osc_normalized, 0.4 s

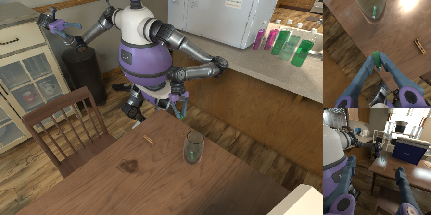R 415 -104 1192, -28 96 -7, 96 27 -11, 100. L 273 559 898, 13 30 -95, 92 -38 0, 11. Camera 794 942 1546, -52 -52 -68, -69 72 -2

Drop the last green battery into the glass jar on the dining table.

[0.000, 0.000, 0.000, 0.000, 0.000, 0.000, -1.00, 0.229, 0.404, 0.361, -0.003, -0.004, -0.116, 0.99]
